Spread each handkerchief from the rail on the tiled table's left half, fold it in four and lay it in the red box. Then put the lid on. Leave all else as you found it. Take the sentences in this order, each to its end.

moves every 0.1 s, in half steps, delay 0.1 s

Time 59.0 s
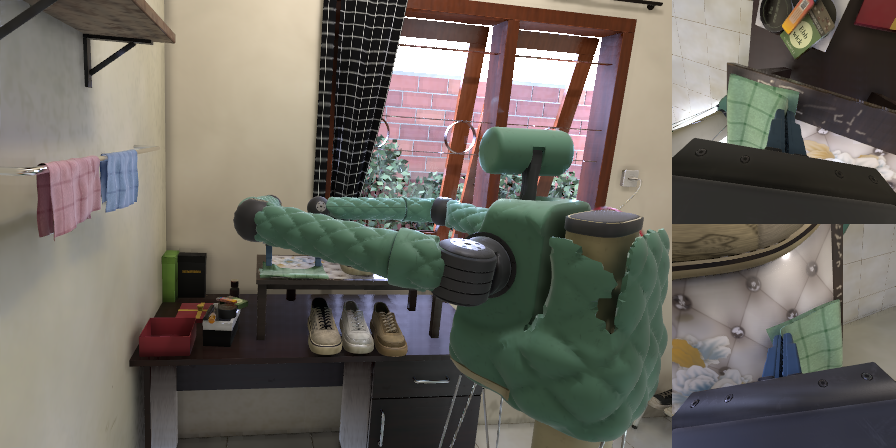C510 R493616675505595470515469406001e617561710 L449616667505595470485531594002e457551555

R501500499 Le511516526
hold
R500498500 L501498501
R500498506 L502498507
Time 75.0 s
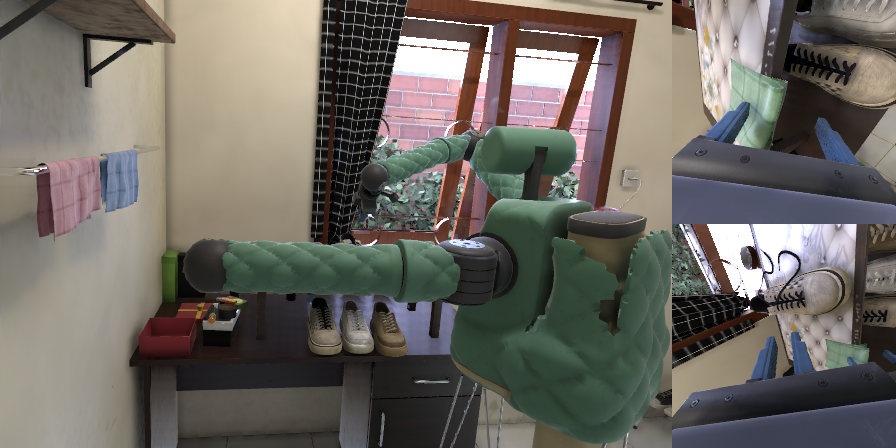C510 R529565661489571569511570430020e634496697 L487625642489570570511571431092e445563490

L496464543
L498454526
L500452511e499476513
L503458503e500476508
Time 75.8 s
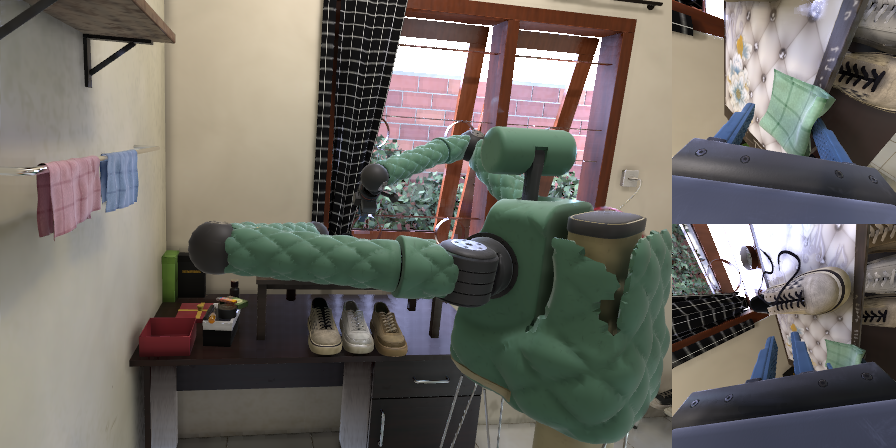C510 R529565661489571569511570430020e634496697 L485611651489570570512571431068e445556497

L504508490500500500460
L505512486500500500466
L505512486
L505508488
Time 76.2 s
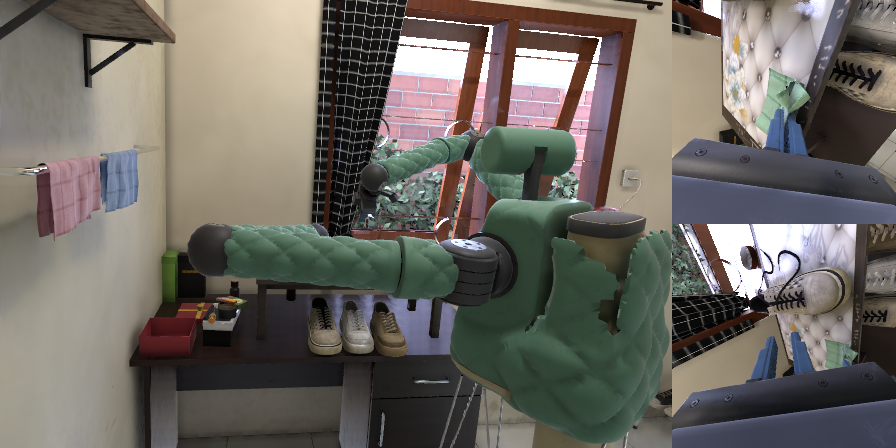C510 R529565661489571569511570430020e634496697 L485613650489570570512571431003e445557495

L504504493
hold
hold
hold
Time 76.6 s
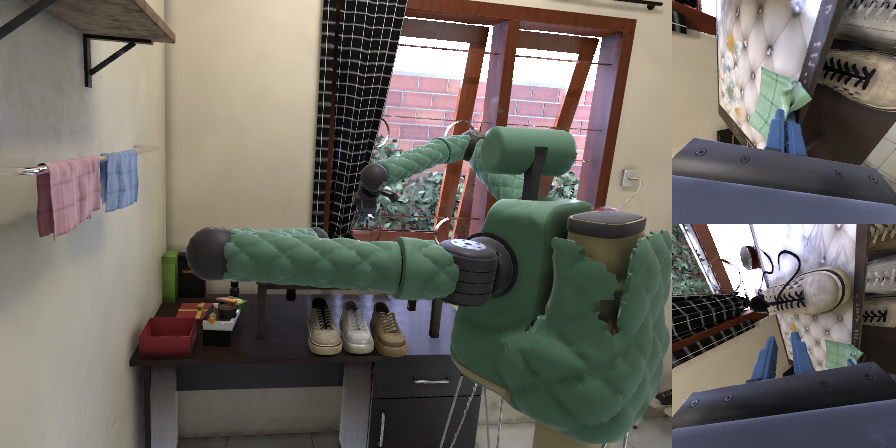C510 R529565661489571569511570430020e634496697 L486615648489570570512571431003e445559494

L501486501499500501500
L499472501497500500500
L492450503493500499500e502466515
L482432505490500499500e504452517
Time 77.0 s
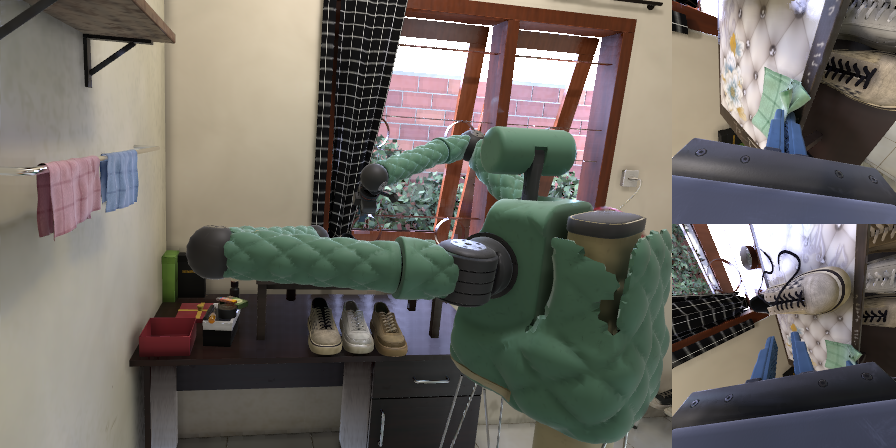C510 R529565661489571569511570430020e634496697 L485613648489571570512571430003e445557494

L468426506487500499500e503452511
L452434505487500499500e503466506
L429444506489500498500e503474503
L417462505489500498500e501482501
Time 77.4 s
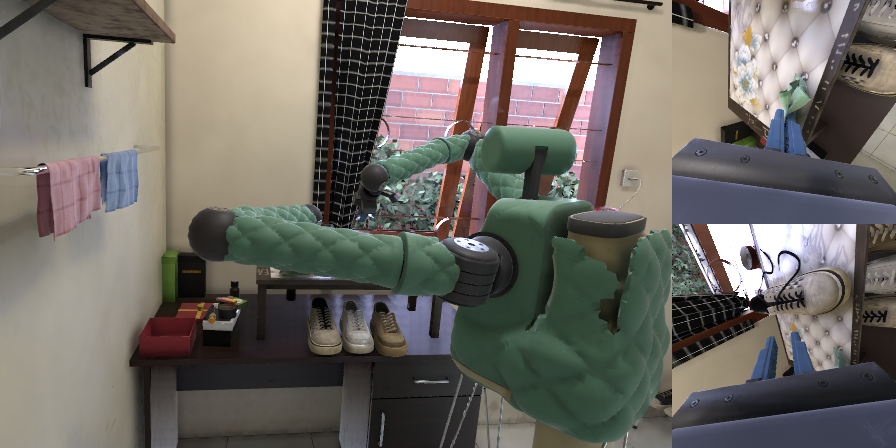C510 R529565661489571569511570430020e633496697 L478599649490576564512565425003e446547494

L404472504490500499500e502490507
L398476504489500500500
L398476504489500500500
L400478503490498499500
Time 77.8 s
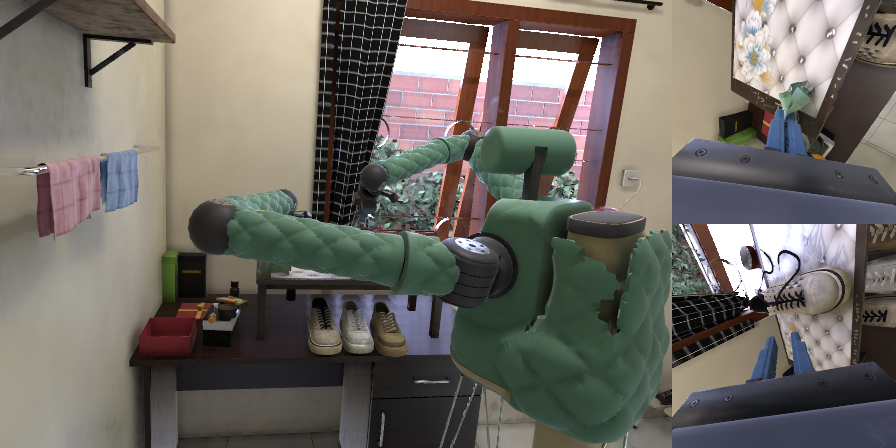C510 R529565661489571569511570430020e634496697 L458593650491581557513558420003e446544493

L400484500490498499500e498502523
L401492495492500500500e498504523
L406504487492500500500e498510517
L409518478e498518509
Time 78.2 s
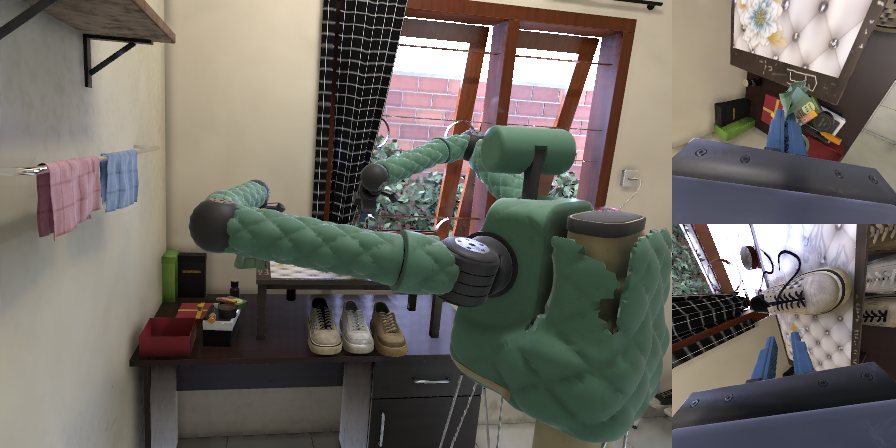C510 R529565661489571569511570430020e634496697 L433591650492586551514552415003e446544495

L410528471497500500500e496524507
L412536465497500500500e496532502
L411542464e496532504
L411542464499498501500e497530503
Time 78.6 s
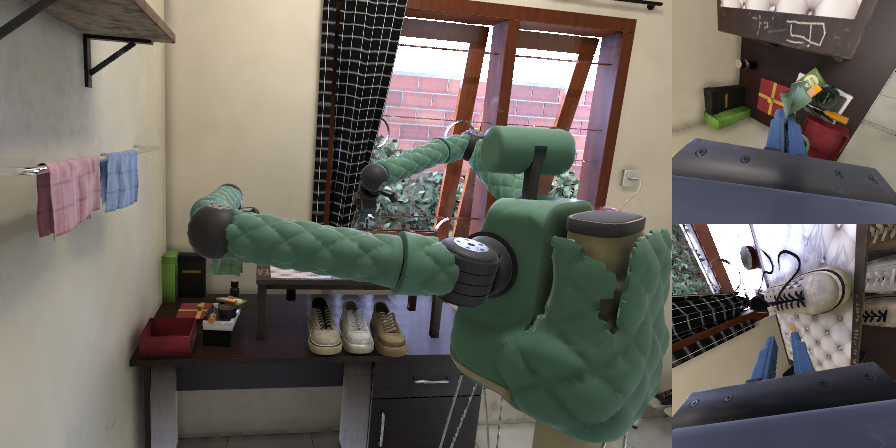C510 R529565661489571569511570430020e634496697 L416597645493587549514549414003e446547493

L414540464e496528510
L415538465497500500500
L425536469497500500500
L435530473
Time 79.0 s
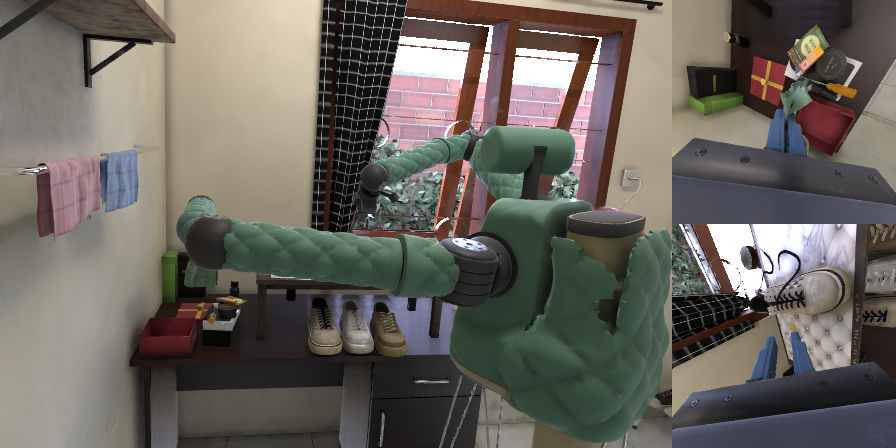C510 R529565661489571569511570430020e634496697 L396606637493587548514548414003e445553491

L454520479
L473508488499500501500
L490502493
hold
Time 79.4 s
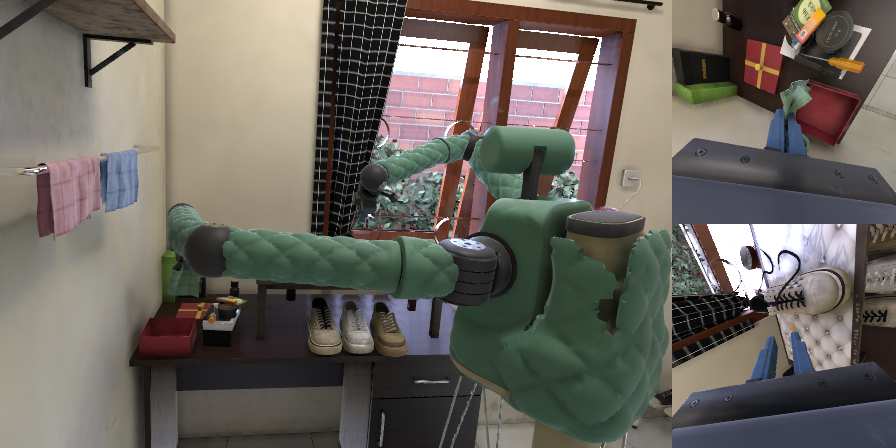C510 R529565661489571569511570430020e634496697 L385612632493588547514548413003e445556492

L503496500
hold
hold
hold
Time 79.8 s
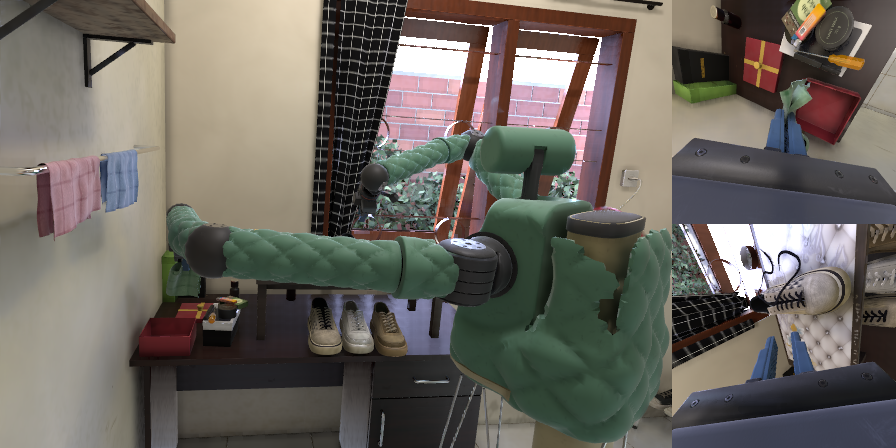C510 R529565661489571569511570430020e634496697 L384612632493588547514547413003e445556492

hold
hold
hold
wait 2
L499506501
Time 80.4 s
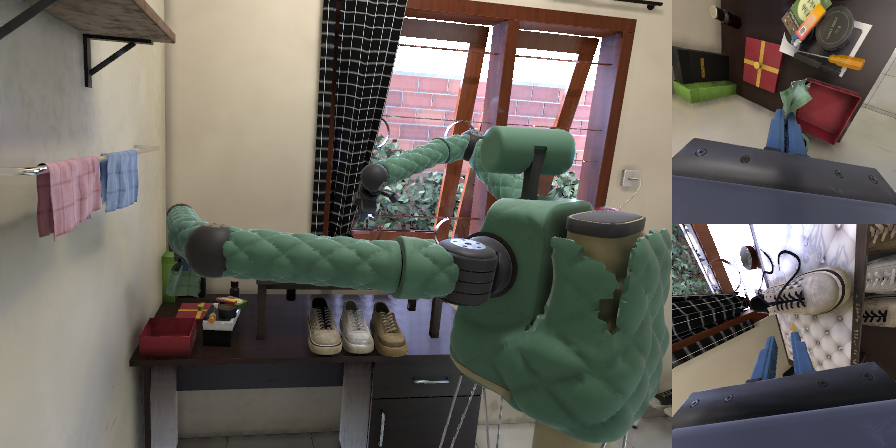C510 R529565661489571569511570430020e634496697 L384612632493588547514548413003e445556492

L494520503e498512528
L485542505497500500500e497518541
L476558508e496530551
L469578510497500500500e497542560
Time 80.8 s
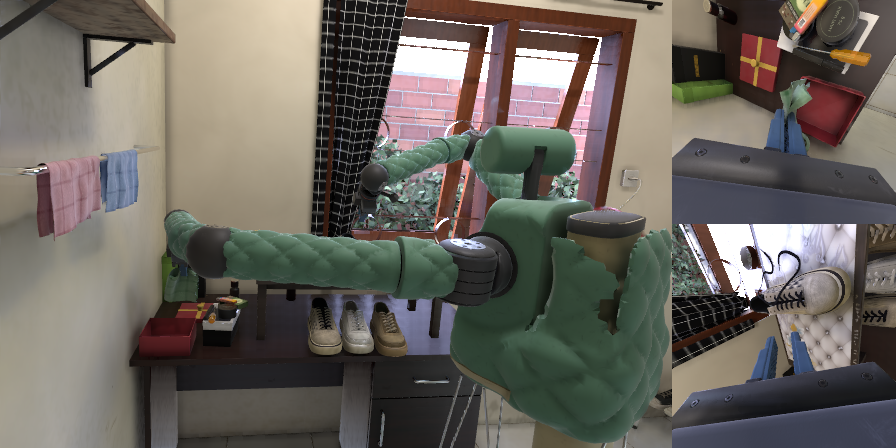C510 R529565661489571569511570430020e634496697 L382619633493589546514547413003e445558494

L466590510497500500500e500550562
L471588508496498502500e500550565
L479586505494498500500e502550562
L489578498494500500500e504548552
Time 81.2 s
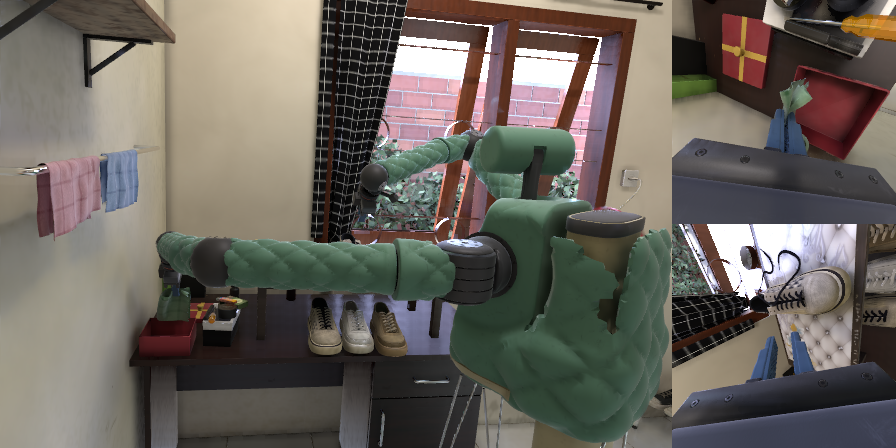C510 R529565661489571569511570430020e634496697 L374638635493590544515544411003e445566503

L497574492494500500500e505544542
L502564483492500500500e506538532
L507562474490500499500e504534528
L508556464489500498500e505526518
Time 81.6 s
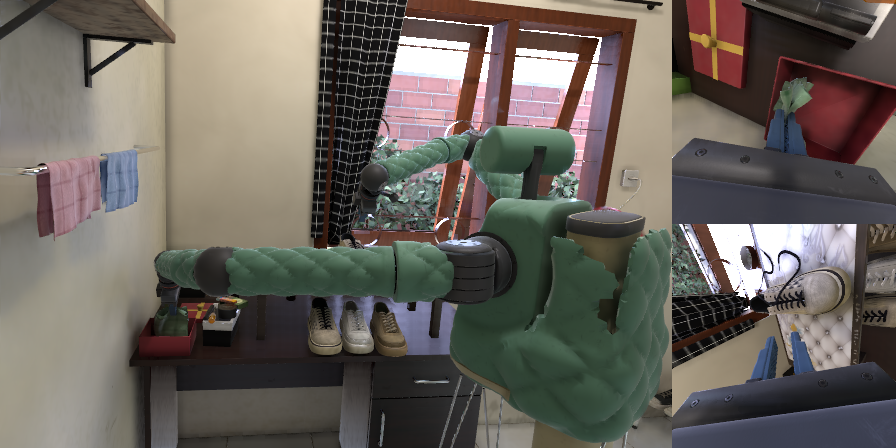C510 R529565661489571569511570430020e634496697 L373655633494592539515539409003e445572508

L508550456489500498500
L511550453489500498500
L509548454490500499500
L510540463492500500500
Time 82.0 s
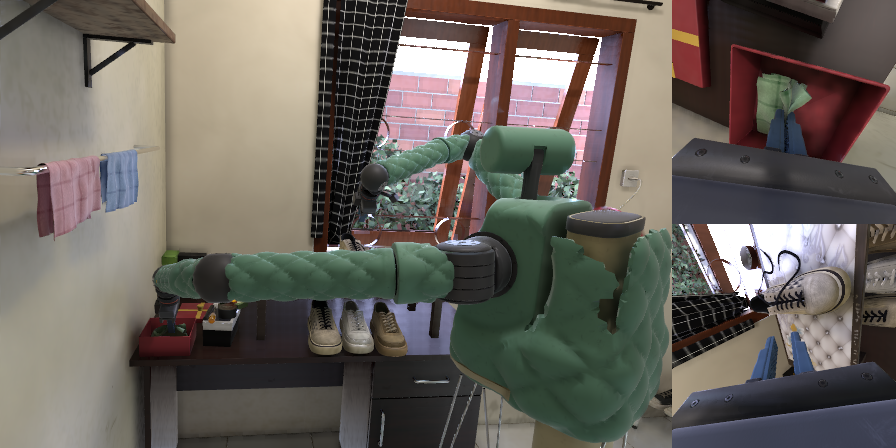C510 R529565661489571569511570430020e634496697 L375667624495595532515532407003e445576505

L509532470493500499500
L508522480
L504512487499500501516
L503502494499500501500
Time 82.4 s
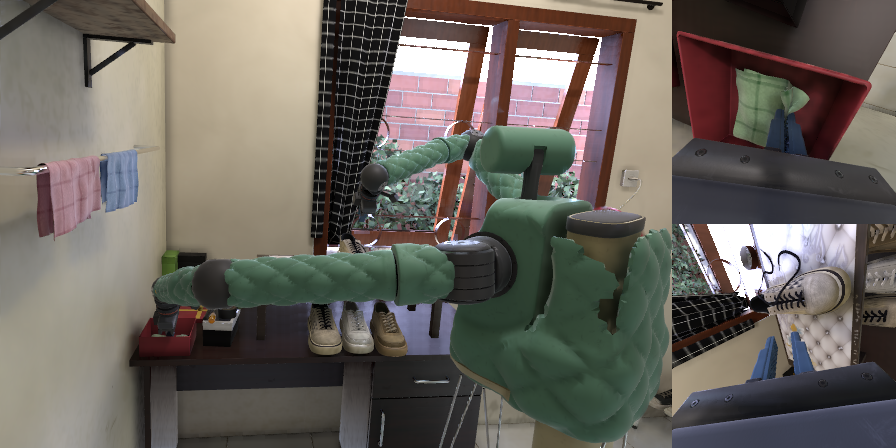C510 R529565661489571569511570430020e634496697 L376674618496596528515528405003e445578503

hold
hold
L503496497
L504492493496500499500
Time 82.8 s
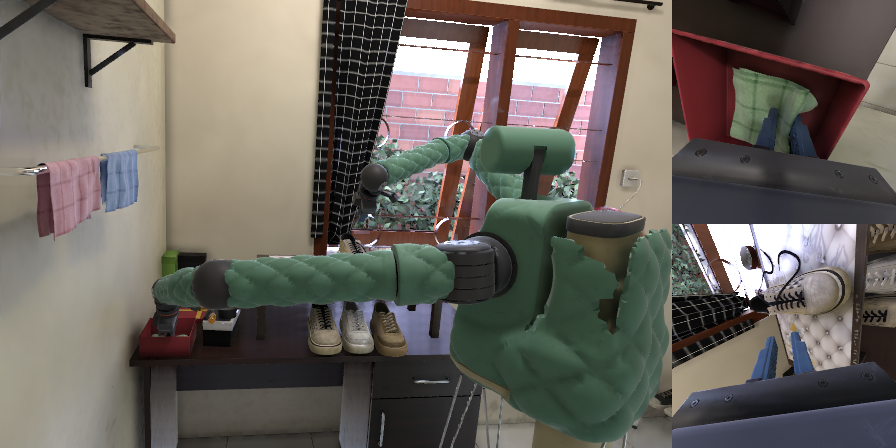C510 R529565661489571569511570430020e634496697 L376674618496596528515528405019e446579502

L505488488490500499500
L505478486484500499500e500490535
L506466484481500496500e500484538
L505446488483500498500e499480537
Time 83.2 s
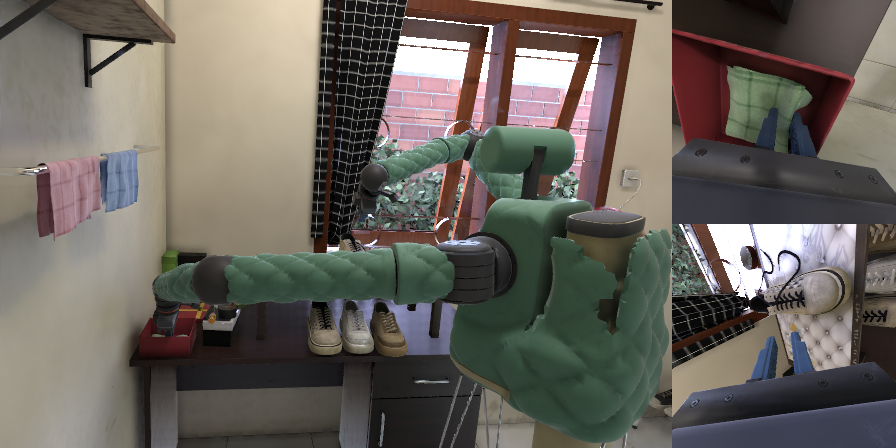C510 R529565661489571569511570430020e634496697 L376672615497598520516520403019e445576503

L505430491486500498500e500472530
L503410494
R503498500501500501500 L503398497496500499500
R496496504503498503500 L501400499499506504500
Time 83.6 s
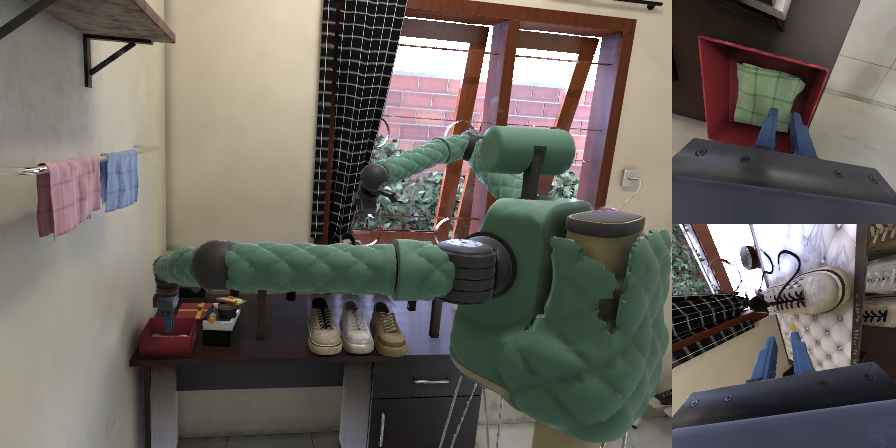C510 R529565661489571569511570430020e634496697 L376657614498599512516512402019e445568504

R485494511504494504500 L501410499500512508500e501472501
R470492521507488510500 L498434496503522514500e500478494
R459492530512484514500 L496452499505530521500e501488487
R448492536515480516500 L494472495507538528500e499498480
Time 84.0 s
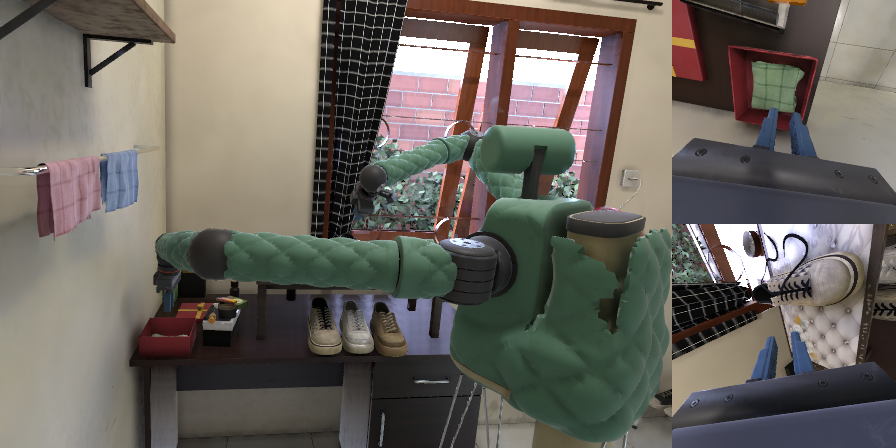C510 R524564664481567572512574434020e634496697 L376640613492599514503514401019e445560499

R438488541516478518500 L491480495507542534500e502498472
R435484541516476518500 L491480495507544537500
R436486539518476519500 L493480496506542538500
R435486541518476519500e492524512 L493478496504542539500
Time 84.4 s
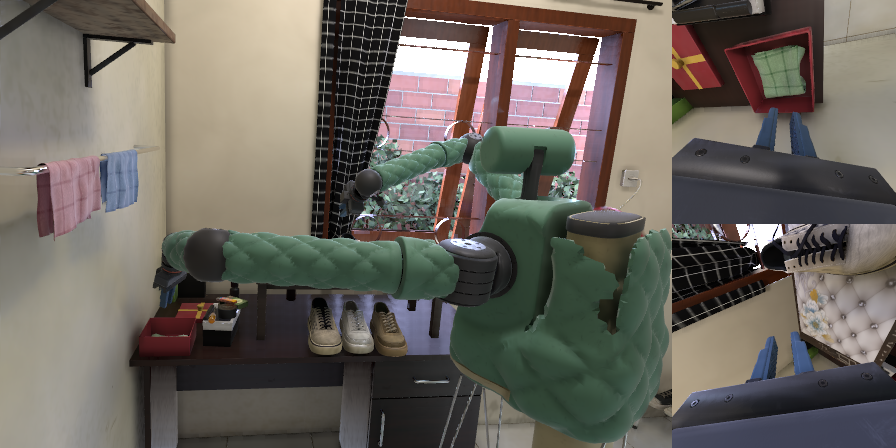C510 R510562673462555574512582445020e634499699 L373637612473593524469515406019e445558489

R435484541518476519500e491524510 L494476497506540541500
R435480538518476519500e489526512 L493474496505538542500
R438482532516476521536e486530512 L493472496503536544537
R438480532516478521500 L493468499502534548500
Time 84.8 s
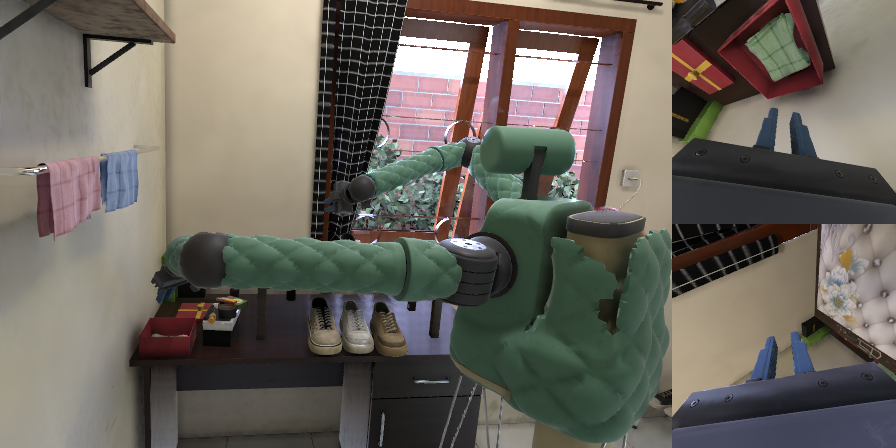C510 R496559681444540572509590457020e634502701 L371632612455582537440504420019e447558479

R437480529516478518500 L493464499502532548500
R439478528516480518500 L496462502499530548500
R441478522516482518500e472532507 L497460500498526550500
R443480518516482518500e468530503 L500456503498524552500
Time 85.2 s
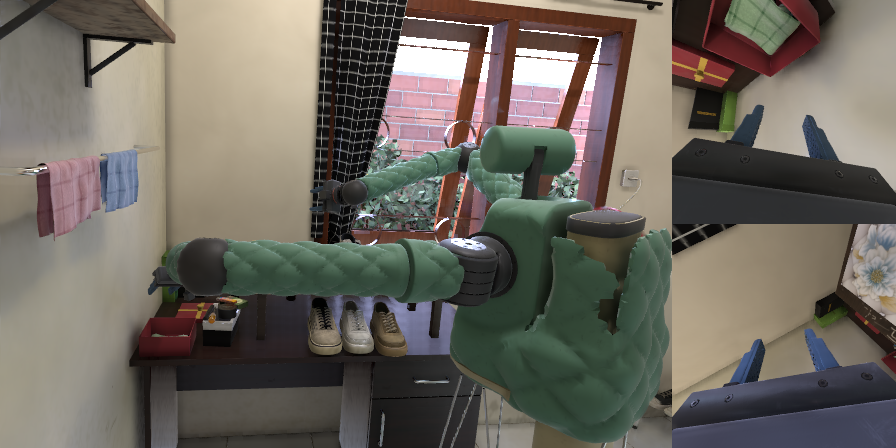C510 R482556687429524567502595469056e632507703 L369625612440563549426479436056e448559471

R444478514516484518500e466528501 L500452503498522552500
R445478509516486518500 L504446504495518553500
R446478505516488518500 L509440508494516554500
R451480503515488519500 L510438512495512555500
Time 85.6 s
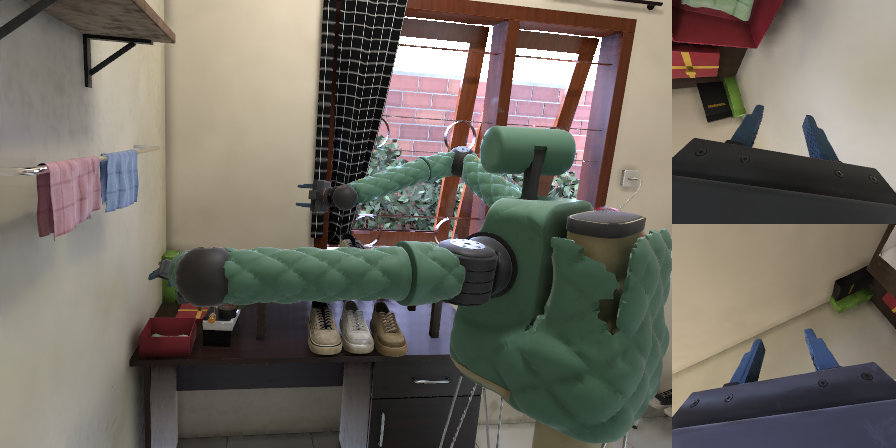C510 R470552690421507560494598480056e627512703 L370615613428539557431450448056e450562465

R449482499515490519500 L515434514494508557500e498518511
R450480495516492521500e444538492 L520428516494504557500
R449482491518492522500e440540491 L526420519495502558500
R450482489519492523500e439544490 L531418520497498557500
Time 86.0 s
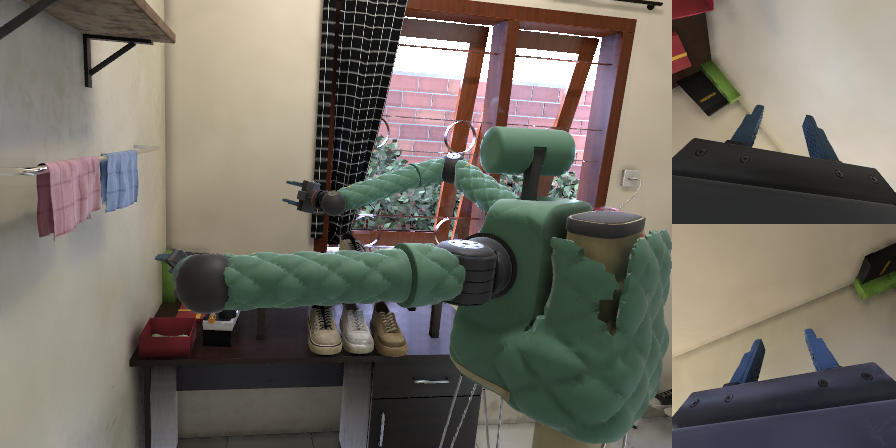C510 R458548690417489555481598491056e620518703 L373602616421511560455423455056e450565463

R448486485519494523500 L535414524495494558500
R448488485519494526500 L541412527497488557500
R450490484521494527500e424560479 L544410527499484557500
R450492484524496530500e420558472 L549410529499482557500
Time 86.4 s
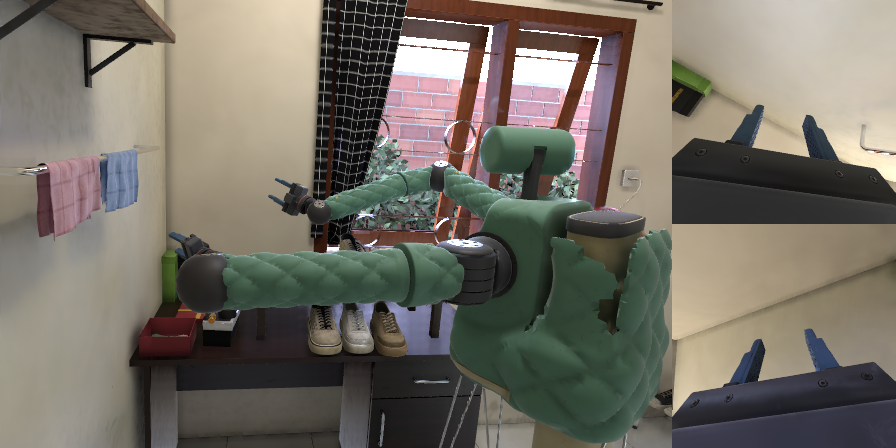C510 R445546686419464547462592505056e605529700 L381582622420476555497410457056e448566470

R453492484523496532500e421556468 L551410528501478555500
R451496482523494532500 L553410528504474552500
R454496485523496532500 L555414526505472551500e488502581
R454498485523496532500 L558418526505470551500
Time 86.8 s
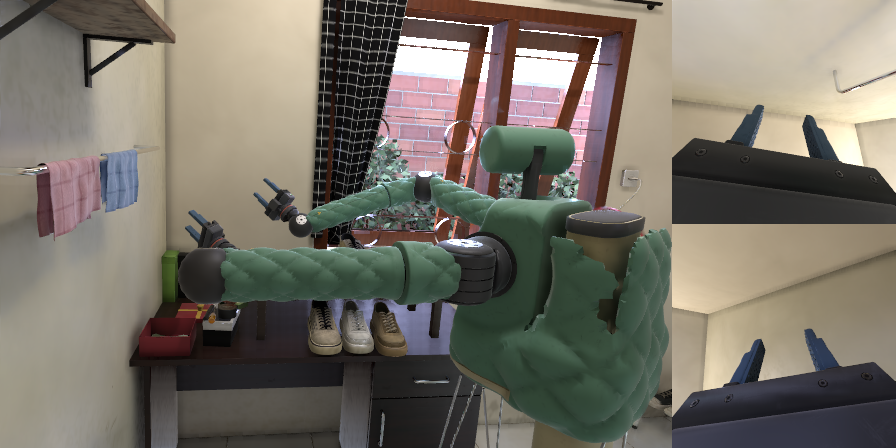C510 R434545683427443537444582516056e594536695 L390567627426449544533415459056e447566478

R454500482523496532500 L559416527506468549500
R461500486521496527500e417554440 L552430523507470542500e493494584
R468500487518496525500 L547438519507474537500e495490577
R480498492513498518500 L534454513505480527500
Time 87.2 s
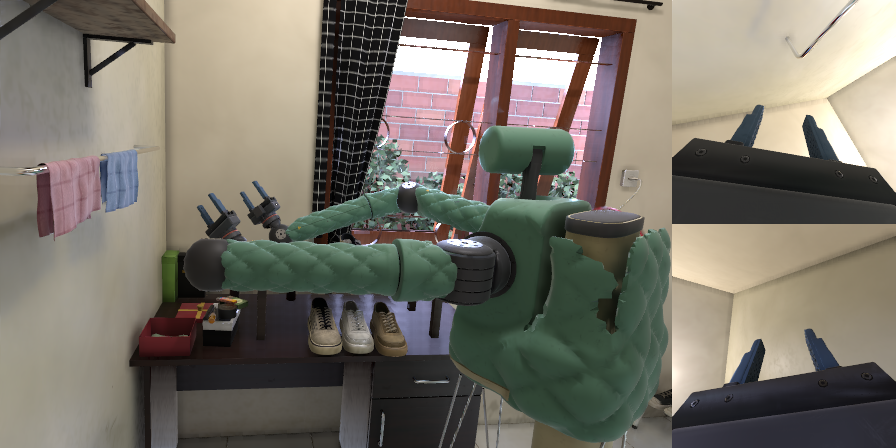C510 R424546680441423525428564526056e579546686 L401552632439425526567434467056e445564492

R490498493507500510500 L524470509504488517500
R498496496503500506500 L514484505
L508490500500498503500
hold
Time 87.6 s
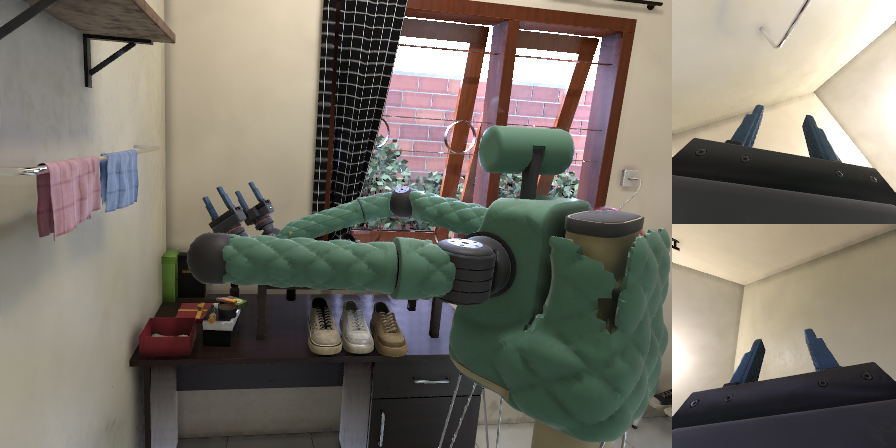C510 R422546679446418520423557528056e573550680 L405546634446419521576442471056e445562499

R504496501
hold
hold
R503496503
R503496503
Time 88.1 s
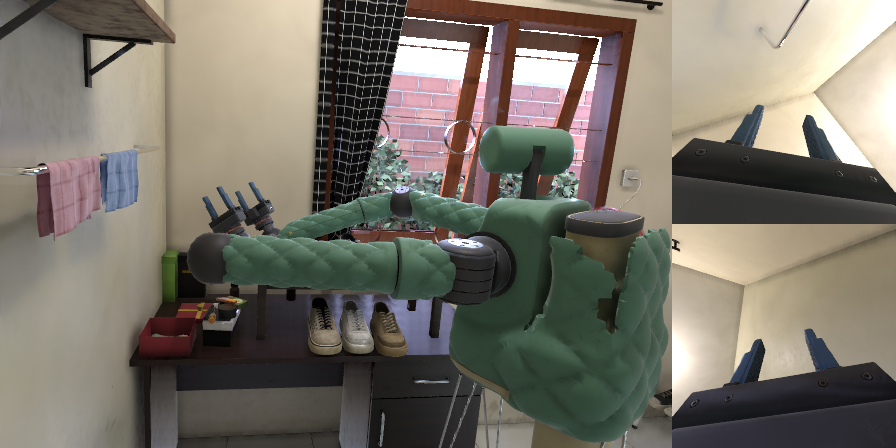C510 R422546679446418520423557528056e573550680 L405546634446419520576442471056e445562499

R503496503
hold
hold
hold
B499500503
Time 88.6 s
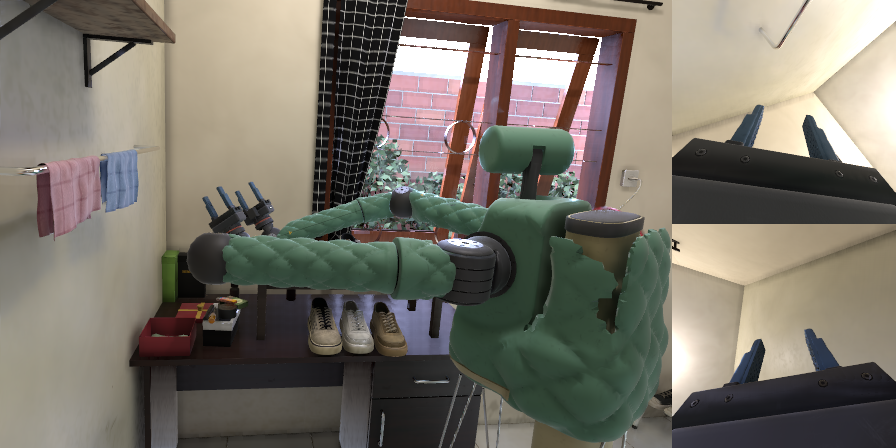C510 R422546680446418520423558528056e573550680 L405546633446419520576442471056e445562499

B498500513
B495500528
B492499542
B490499554
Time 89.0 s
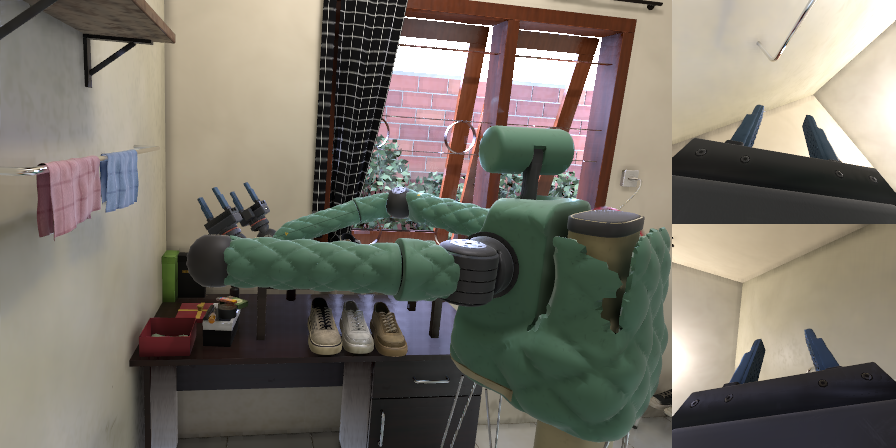C510 R416546671445418518422558525056e567550676 L401546624445419518577442475056e447562490

B489499562
B487499569
B487499574
B487499574
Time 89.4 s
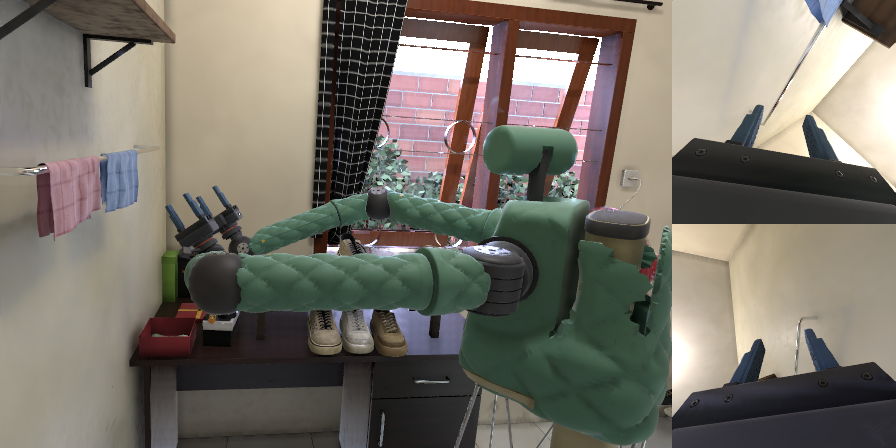C510 R398546625443418508419557511056e546550659 L392546576442419508581442489056e461562453

B487499571
B488500563
B490500555
B492500542
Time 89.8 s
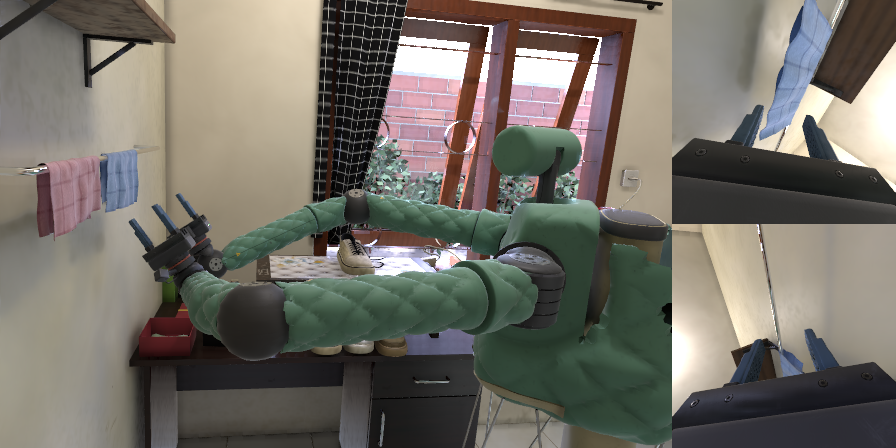C510 R388546571443418496418557494056e526550634 L392546522442419496581442505056e484562416

B495500529
B498500513
hold
hold
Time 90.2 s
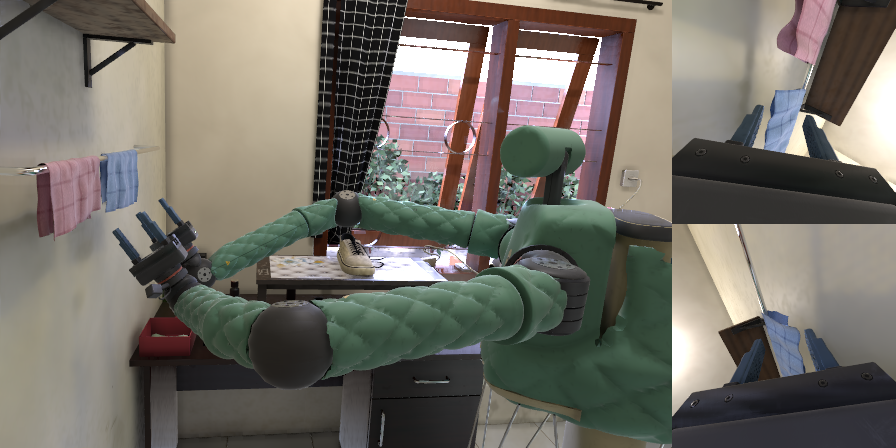C510 R387546547443418491419557487056e518550622 L395546499443419491580442513056e497562402

hold
R507494495
hold
hold
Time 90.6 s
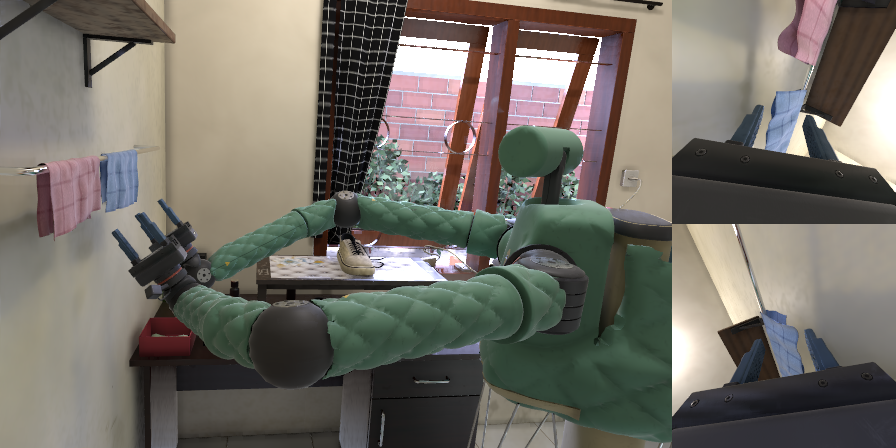C510 R387546547443418491419558486056e518550622 L395546499443419491580442513056e497562401

hold
hold
hold
hold
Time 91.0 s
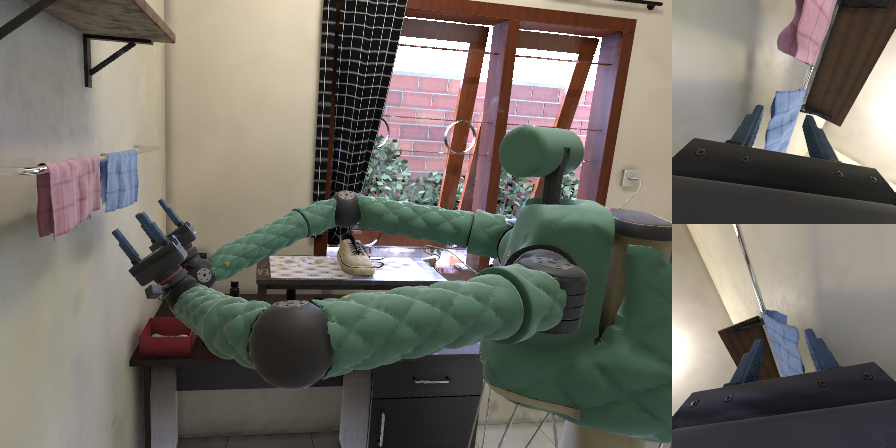C510 R387546548443418491419558487056e518550622 L395546499443419491580442513056e497562401

R504494498500500500480 L503494500500500500480
R501494496 L500490500
R497492494 L496484502
R494492492 L493480502
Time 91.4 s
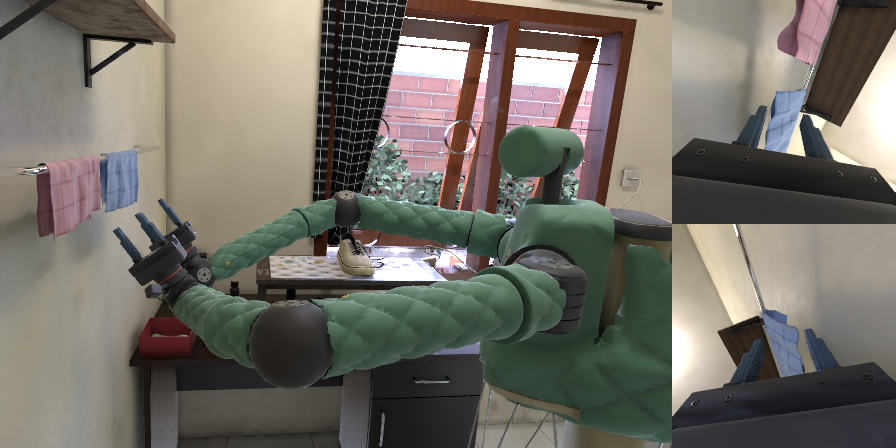C510 R387546547443418491419558487055e518550622 L395546499443419491580442513036e497562401

R490488491 L489476500499500501500
R485482489 L484472499
R484474491 L483468498
R484470494 L484466499
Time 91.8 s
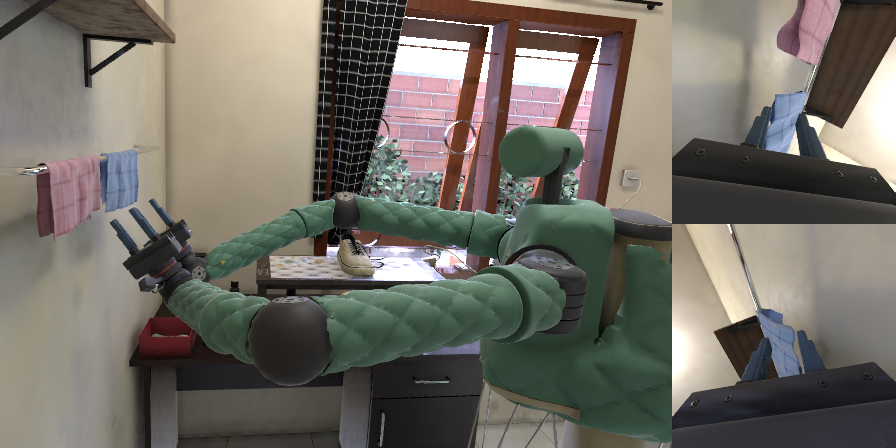C510 R384544545443418491419558487036e517551618 L392542498443418491581442513036e496561402

R484468496 L484466499e487492523
R486470501 L486468501
R492478500 L490476502
R496484502 L496484502
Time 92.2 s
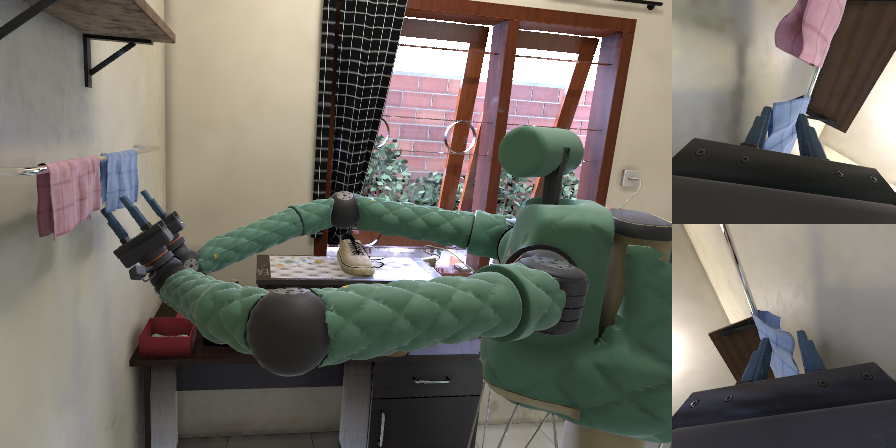C510 R380539543443418491419558487036e516550614 L388536498443418491581443513036e496558403

hold
L503494500
R504496501501500501464 L501496501501500501464
hold
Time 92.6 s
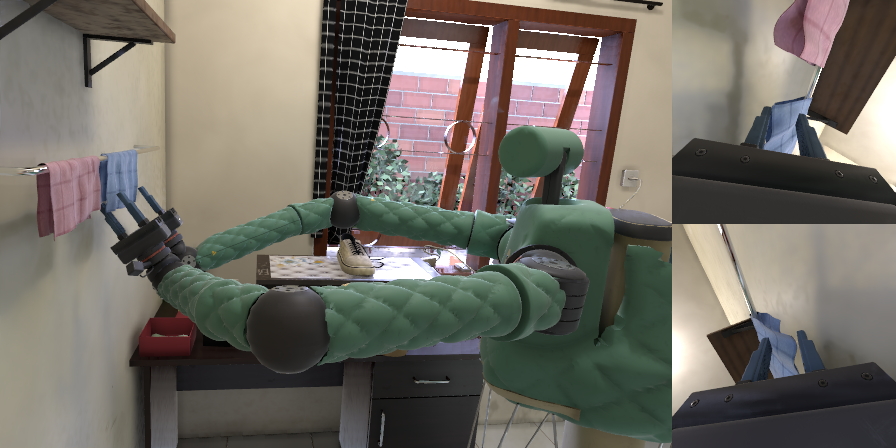C510 R379537543443418491419558487036e516549613 L387534498443418491581442513036e496558404

L503496503
hold
hold
hold
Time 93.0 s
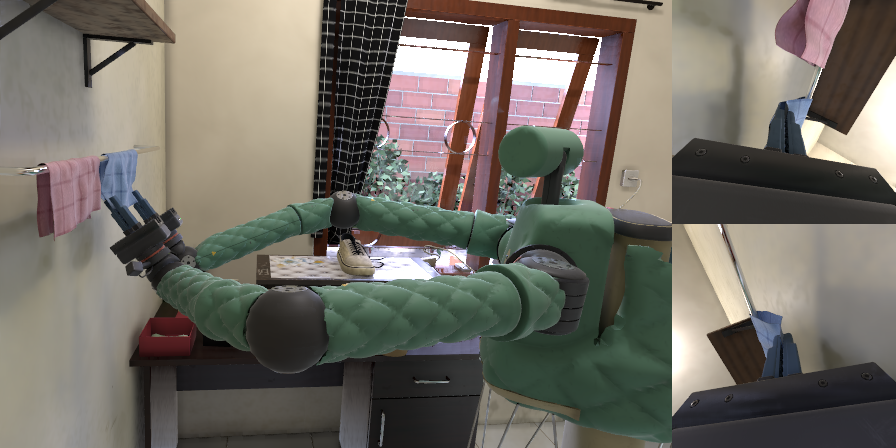C510 R379537543444418491419557487002e516549613 L386534498443418491581443513002e495558404

hold
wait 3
R506496500 L504494501
hold
hold
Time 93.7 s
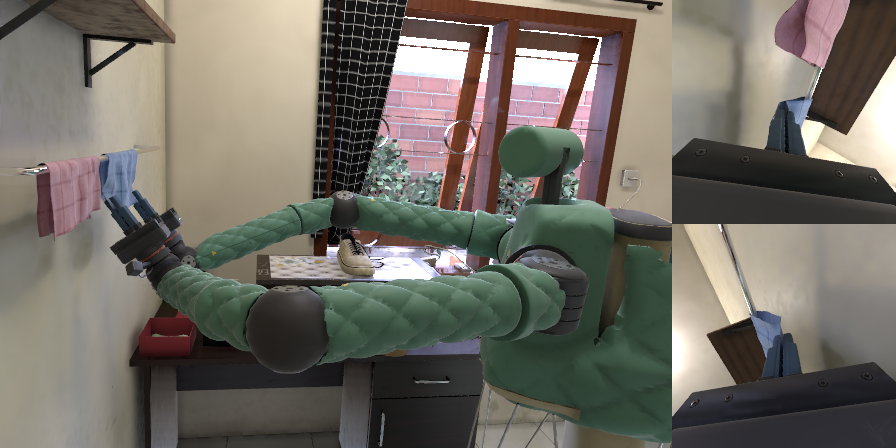C510 R379537543444418491419557487002e516549613 L387534498443418491581443512002e495558404

hold
hold
R509492502500500497500 L510492504498500496500
R516484504501500490500e502492504 L517488505500500492500
R529472507502500483500e511468529 L528478505504500484500
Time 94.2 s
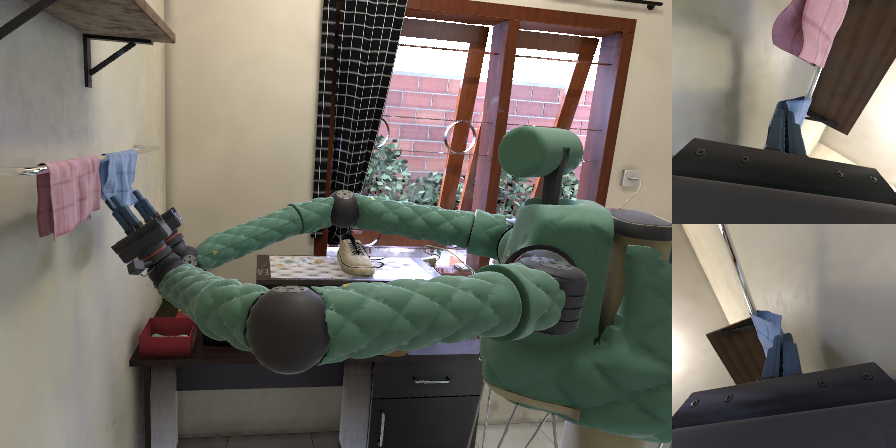C510 R379537543442419491420559487002e517549614 L387534498442419491580441513002e496557403

R541460511503500476500 L538470506505500477500
R549454512506500470500 L548464507503500470500
R556450513507500466500 L554462509504500466500e517478475
R558454510506500464500 L557460509507500463500
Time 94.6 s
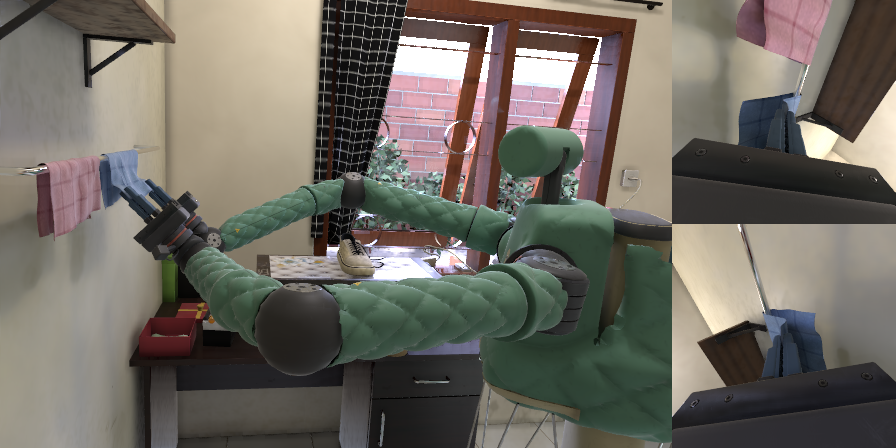C510 R388529545428432489433573489002e522536628 L395528499428432489568427511002e500555397

R561456510504500463500e545428555 L561464510507500463500
R563462512507500463500e546426548 L563466509507500463500
R564462513507500463500e550424543 L565464509506500464500
R564466513506498464500e551426533 L566464512506500464500
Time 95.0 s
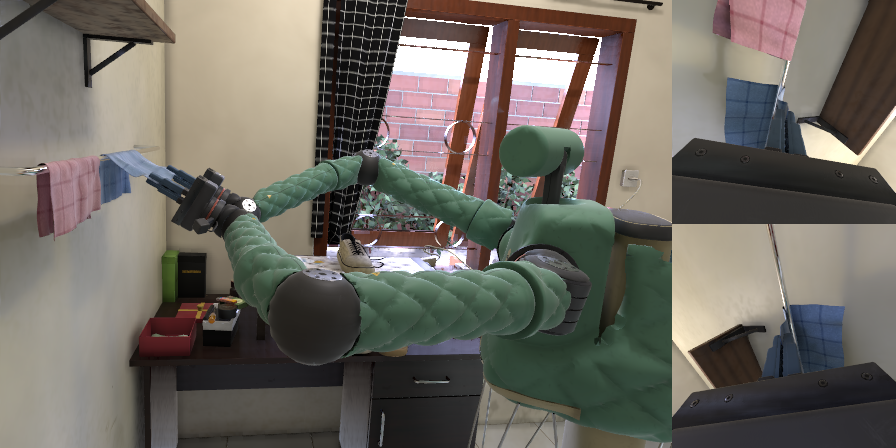C510 R400521547412454486455589493002e534518643 L408521500412454486546411507002e504548392

R567466513506500462500e558418526 L567466513506500462500
R567466513506500462500e560414517 L568466511504500463500
R568466511507500463500e564410510 L568466511504500463500
R563468512506500467500e559418500 L563468509506498467500
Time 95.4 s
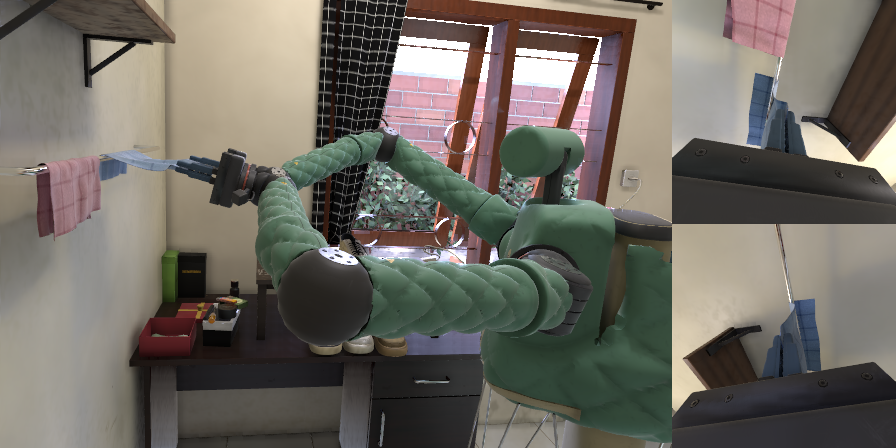C510 R414514550403480485480598497002e548499651 L422514503403480485520402504002e507541390

R554474509505500472500e552430494 L553474508505498472500
R537482510503500479500e536450490 L537482507503500479500
R524488506502500486500 L521488506502500486500
R510494504 L512492505
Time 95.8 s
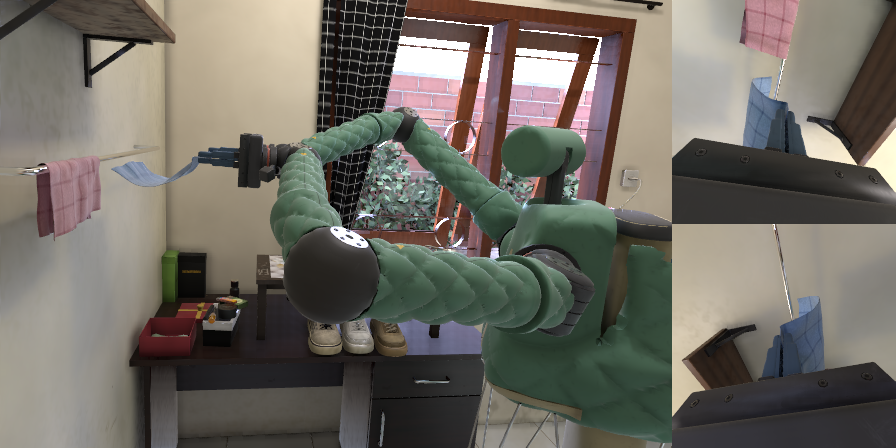C510 R424510551401498484498600500002e562482651 L432510504401498484502400500002e507535391

R506494503500500497500
hold
hold
hold
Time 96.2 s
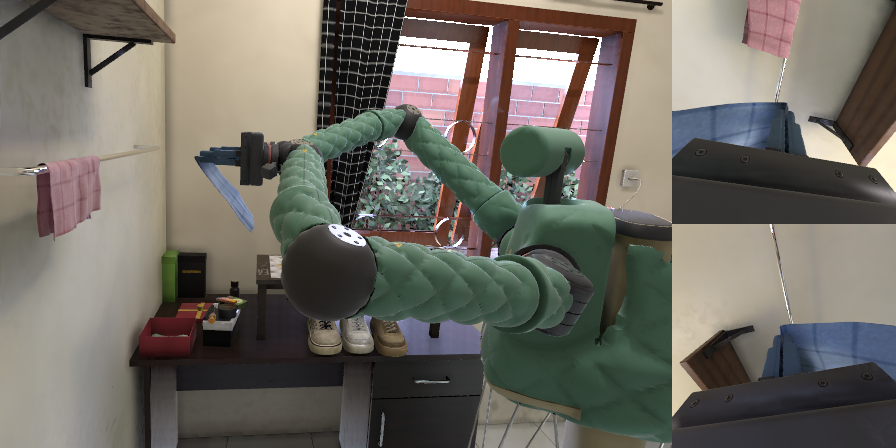C510 R425510552401500484500600500002e564480651 L432510504401500484500400500002e507534392

hold
hold
B501501496
B503502486
